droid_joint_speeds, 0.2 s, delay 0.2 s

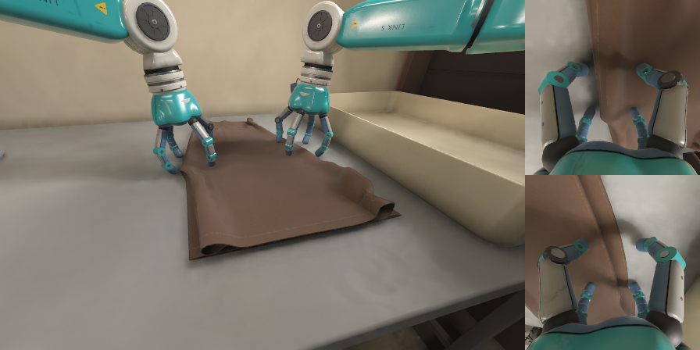R joints 72 35 -62 68 -98 84 -6, 566 -158 819, 0 15 -99, -65 -75 -11, 84, tips 0 -49 123, 49 0 123, 0 49 123, -49 0 123. L joints 85 29 -82 69 -86 72 14, 543 73 817, 1 -13 -99, 75 -66 9, 86, tips 0 50 123, 50 0 123, 0 -49 123, -50 0 123. Torso joints 379. Base. Head -9 32. Camera 166 -14 993, 84 -13 -52, -15 -99 0

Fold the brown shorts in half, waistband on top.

[-0.02, -0.03, -0.02, -0.04, -0.02, -0.04, -0.02, 0.33, 0.000, 0.000, 0.000, 0.000, 0.000, 0.000, 0.000, 0.000, 0.000, 0.000, 0.000, 0.000, 0.01, 0.01, 0.01, 0.00, 0.01, 0.01, -0.01, 0.32, 0.000, 0.000, 0.000, -0.008, 0.000, 0.004, 0.000, 0.000, 0.000, 0.000, 0.000, 0.000, 0.000, 0.000, 0.000, 0.00, 0.00, 0.00]
